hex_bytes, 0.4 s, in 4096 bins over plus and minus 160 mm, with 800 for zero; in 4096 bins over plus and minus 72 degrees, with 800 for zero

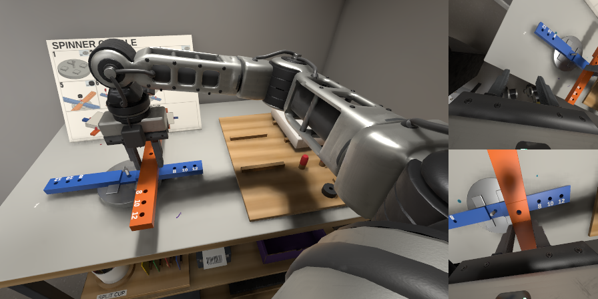R -165 307 321, 0 100 0, 98 0 18, 35. L -389 237 145, 3 94 34, 88 -19 44, 56. Base. Head -40 40. Camera 399, 0 65 76, 100 0 0

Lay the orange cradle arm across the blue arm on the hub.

7E76D0867800800800C508008008008008008007ED800800800800800
